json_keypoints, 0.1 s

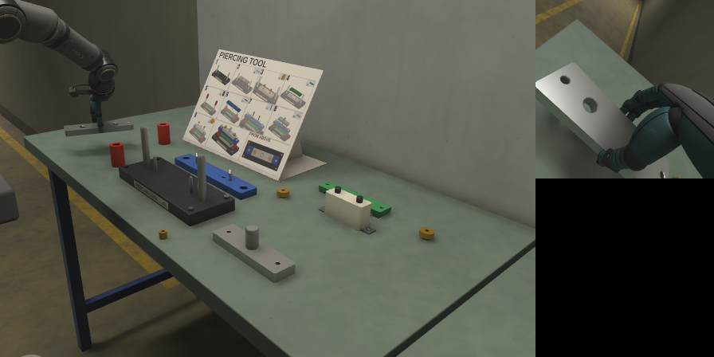R 469 145 75, 0 1 -100, 25 97 1, 46, tips 13 9 105, 20 68 105, 6 68 105. Base. Camera -25 -1185 500, 59 70 -40, 77 -64 2
{"arm": {"points": [468.4, 144.3, 195.3, 460.6, 113.3, 75.0, 476.9, 177.5, 75.6], "thumb": [13.1, 8.9, 104.6], "index": [20.1, 67.7, 105.3], "middle": [5.9, 67.8, 105.4]}, "base": [0.0, 0.0, 0.000]}

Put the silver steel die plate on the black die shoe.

{"arm": {"points": [471.0, 80.8, 235.2, 460.5, 57.4, 115.3, 481.0, 104.4, 115.2], "thumb": [14.8, 34.4, 99.4], "index": [18.9, 54.2, 103.1], "middle": [5.3, 54.2, 101.8]}, "base": [0.0, 0.1, 0.000]}
